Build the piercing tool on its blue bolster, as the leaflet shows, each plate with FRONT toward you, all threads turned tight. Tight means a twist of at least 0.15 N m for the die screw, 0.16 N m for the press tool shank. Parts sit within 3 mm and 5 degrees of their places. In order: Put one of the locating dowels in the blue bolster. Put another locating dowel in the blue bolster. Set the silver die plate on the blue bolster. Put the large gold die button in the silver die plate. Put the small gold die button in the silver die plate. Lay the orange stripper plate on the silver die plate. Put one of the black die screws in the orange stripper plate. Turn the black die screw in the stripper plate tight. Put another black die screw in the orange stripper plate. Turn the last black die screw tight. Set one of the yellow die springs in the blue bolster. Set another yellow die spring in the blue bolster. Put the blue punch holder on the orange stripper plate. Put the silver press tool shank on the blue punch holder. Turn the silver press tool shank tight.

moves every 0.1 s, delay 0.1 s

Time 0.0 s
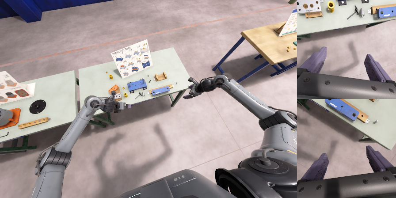C568 R580685342476594523551492586094e635603265 L453685311517594529599484494094e402622228 E483568

hold
B500500502
B500500508
B501501517
B502501526
B502501534
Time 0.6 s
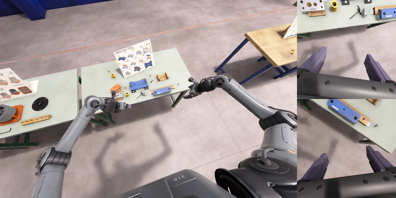C568 R580685342476594523551492586094e636603263 L453685311517594529599484494094e402622229 E483568

B502502542
B502502549
B503502555
B503502561
B503503566
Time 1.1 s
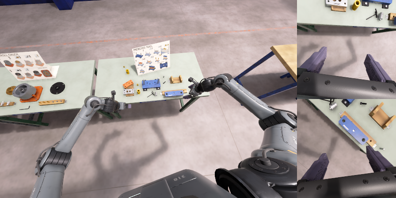C568 R580685342476594523551492586094e637603262 L453685311517594529599484494094e403622230 E483568

B503503571
B504503574
B504503577
B504503579
B504503580
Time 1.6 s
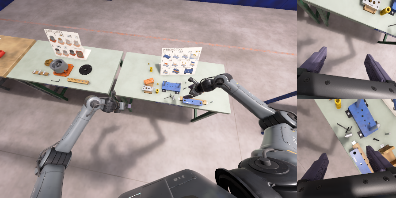C568 R580685342476594523551492586094e637603261 L453685311517594529599484494094e403622231 E483568

B504503580
B503503580
B503503578
B504503575
B504503571
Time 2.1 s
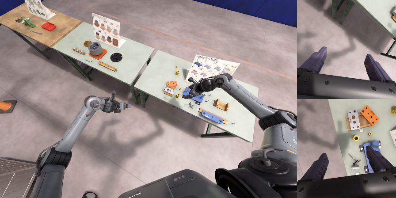C568 R580685342476594523551492586094e635603265 L453685311517594529599484494094e402622228 E483568

B503503566
B503503562
B503502556
B502502549
B502502542
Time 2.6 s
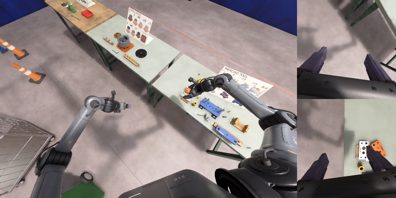C568 R580685342476594523551492586094e637603262 L453685311517594529599484494094e403622230 E483568

B502501535
B502501527
B501501519
B500500510
hold
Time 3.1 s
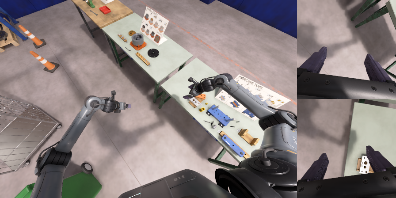C568 R580685342476594523551492586094e635603264 L453685311517594529599484494094e402622228 E483568

hold
hold
hold
E494497
E473488
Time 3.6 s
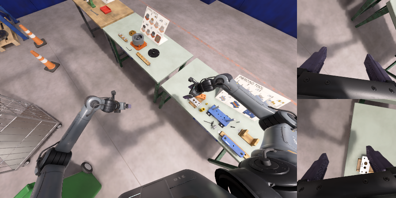C568 R579685342476594523551492586094e635603266 L452685310517594529599484495094e402622227 E482567

E442475
E408460
E382448
E367442
E367442
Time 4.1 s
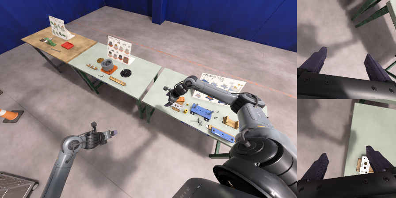C557 R530688361469594512512492599094e612606313 L426688281504594534593484535094e414625185 E459557

E381448
E407459
E443475
hold
hold
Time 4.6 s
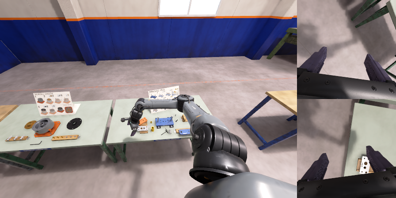C544 R460692354467594494459492591094e555610355 L412692233486594531562484577094e450630143 E428544

hold
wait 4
R501499501
R502497504500502500500
R504494509500504499500
R507491514501505499500e503486506
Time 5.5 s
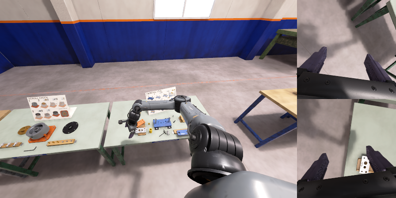C543 R458692354467594494459492591094e552610357 L412693231485594530560484578094e452630142 E427543

R509488520501507499500e506479508
R512485524501509499500e507475509
R515481527501511499500e509472509
R518478529501513498500e511468508
R521475532501515498500e512463507
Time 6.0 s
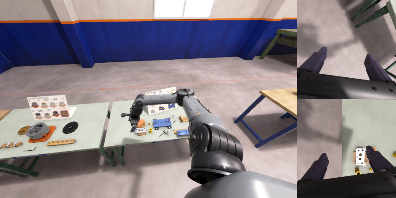C543 R464684366469595500473491596094e556598361 L412692231485594530560484578094e452630142 E427543

R524471535502517499500e513459506
R529468535502518499500e515457503
R532466535501520499500e517454501
R534463534501521499500e517453497
R537461533501522499500
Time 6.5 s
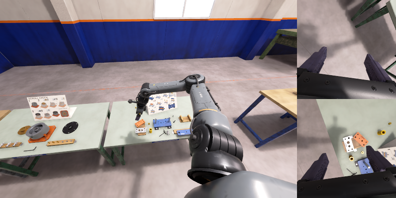C543 R478668385474596513506488599094e564575363 L412692231485594530560484578094e452630142 E427543

R539459531502523500500
R542460528502524501500
R543458525501524501500
R543458521501524502500e518456478
R543459517501524502500e517458476
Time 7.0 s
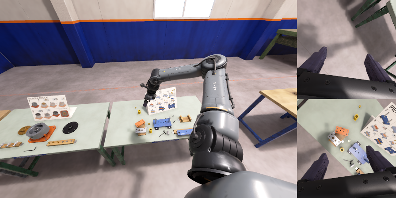C543 R500645401482595526549486586094e575549356 L412693231485594530560484578094e452630142 E427543

R543461514501524502500e515463475
R541463510502523503500e515466473
R539466507502522504500e514470472
R536468504501520504500e512474473
R532472502501517503500e510478476
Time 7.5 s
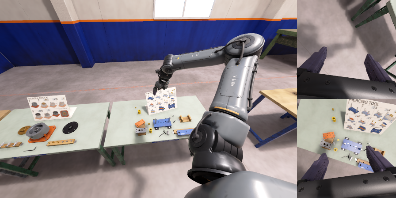C543 R525622409490593536585489552094e585526339 L412692231485594530560484578094e452630142 E427543

R528476500501516503500e508481478
R524480499501514503500e506485481
R519485499501510502500e505489484
R513489499501507502500e503492488
R508493499500505501500
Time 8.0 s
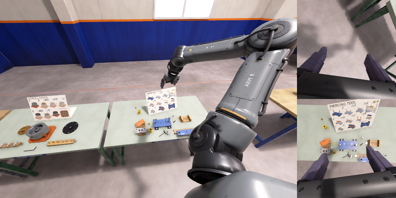C543 R538611409495592539595493530094e589519330 L412693231485594530560484578094e452630142 E427543

R504497500
hold
R500500500500500500500
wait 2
R500501500 L500501500
R500503500 L500503500
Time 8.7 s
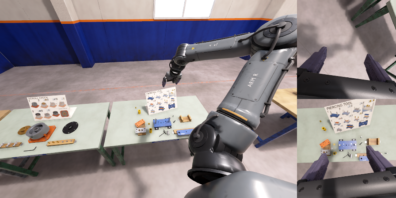C543 R540609408495592539596494526094e589518328 L412692231485594530560484578094e452630142 E427543

R500507500e500507500 L500507500e500507500
R500510500e500511499 L500510500e500512500
R500513500e500514499 L501512500e499514500
R500515500e500516499 L500515500e500515500
R500519500e500519500 L500519500e500519500
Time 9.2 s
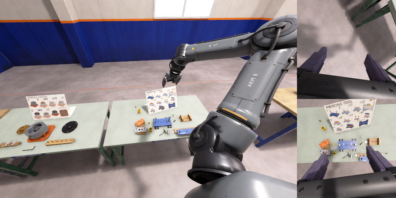C543 R540609408495592540596494526094e589518328 L412693231485594530560484578094e452630142 E427543

R500521500e500521500 L500522500e500521500
R500524500e501522501 L500524500e501522500
R500525500e501522502 L500525500e501521500
R500523500e500521501 L500523500e501520500
R500520500e500520500 L500520500e500520500
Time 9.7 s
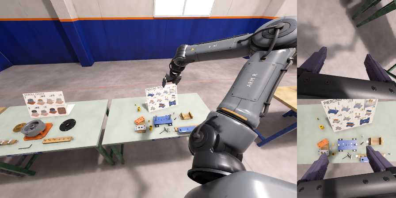C543 R540611408495592540596494526094e589519329 L412694231485594530560484578094e453631142 E427543

R500519500e500520499 L500519500e500520500
R500519500e500520499 L500519500e500520500
R500520500e500520500 L499520500e500520500
R500521500e500520500 L499520500e500520500
R500520500e500520500 L500519500e500520500
